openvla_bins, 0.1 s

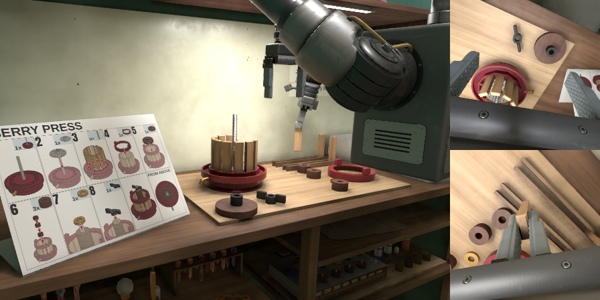R 296 -99 1414, -25 94 23, 12 -21 97, 11. L 156 -149 923, -1 98 20, -79 11 -61, 110. Base. Camera 1169, 2 -98 -20

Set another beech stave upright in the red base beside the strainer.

119 128 118 128 142 132 0 128 128 128 128 128 128 255 128 128 128
